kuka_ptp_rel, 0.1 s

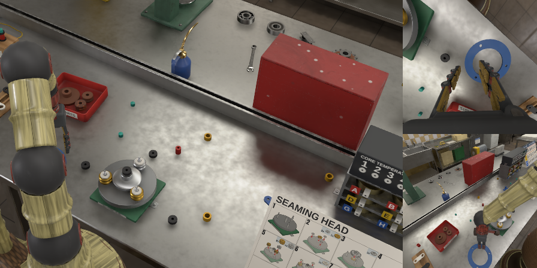R joints -56 9 35 99 0 37 4, 311 420 86, 0 -1 -100, -79 62 0, 50. Torso joints 268. Base. Camera -287 -689 1467, 52 44 -73, 68 -73 5

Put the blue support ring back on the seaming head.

PTP_REL {A1 -0.23, A2 0.65, A3 0.47, A4 -0.12, A5 -0.49, A6 -0.97, A7 2.60}
